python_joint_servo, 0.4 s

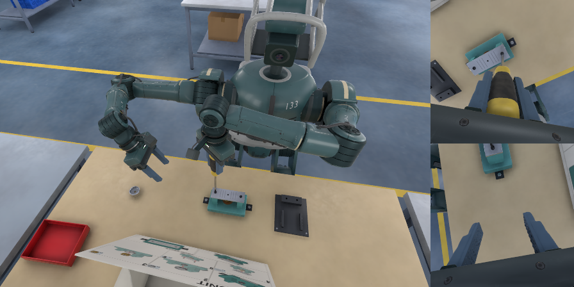R joints 132 93 -117 119 -58 90 120, 325 -321 148, 0 51 -86, 100 1 0, 60. L joints 111 -11 -80 80 -71 99 -128, 328 -142 212, -1 0 -100, -66 -75 0, 29. Torso joints 332. Base. Camera 758 -59 790, -66 -13 -74, -18 98 -1
right.servo_j([2.312, 1.626, -2.043, 2.071, -1.004, 1.565, 2.090])
right.gripper.move(0.060)
left.servo_j([1.929, -0.185, -1.391, 1.397, -1.232, 1.735, -2.226])
left.gripper.move(0.029)
torso.move(0.332)
base.move(0.000, 0.000, 0.000)

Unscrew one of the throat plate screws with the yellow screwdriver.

left.servo_j([1.928, -0.183, -1.390, 1.398, -1.233, 1.737, -2.261])
left.gripper.move(0.000)
